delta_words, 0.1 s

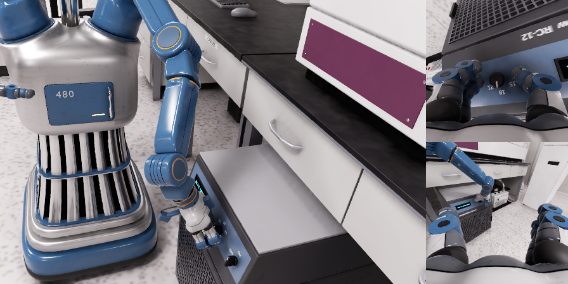R -433 416 749, 91 7 -40, -40 -4 -92, 115, tips 0 -72 116, 15 70 117, -15 70 117. L 61 667 662, 51 85 10, -9 -6 99, 42, tips 0 34 116, 15 -31 117, -15 -32 118. Camera 1170, 5 53 85, 99 -10 0

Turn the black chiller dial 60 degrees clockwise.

R right 0 L left 5 up 10 near 2 open 1t500500500i500499501m500500500
